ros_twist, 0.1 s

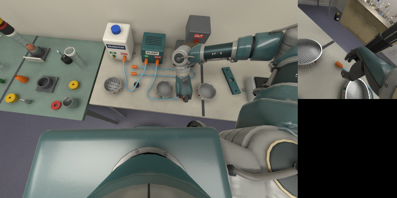R 319 -204 70, 0 -13 -99, -99 -14 1, 39, tips 15 20 124, 23 73 125, 6 74 125, -10 40 66, -22 39 59. Base. Camera 105 -5 640, 31 0 -95, -2 -100 0

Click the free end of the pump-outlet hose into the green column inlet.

twist: {linear: {x: 0.005, y: -0.014, z: 0.002}, angular: {x: 0.00, y: 0.00, z: 0.00}}
gripper: {position: 0.039}
thumb: {thumb_x: 0.000, thumb_y: 0.000, thumb_z: 0.000}
index: {index_x: 0.000, index_y: 0.000, index_z: 0.000}
middle: {middle_x: 0.000, middle_y: 0.000, middle_z: 0.000}
ring: {ring_x: 0.000, ring_y: 0.000, ring_z: 0.000}
little: {little_x: 0.000, little_y: 0.000, little_z: 0.000}
cmd_vel: {linear: {x: 0.000, y: 0.000}, angular: {z: 0.00}}
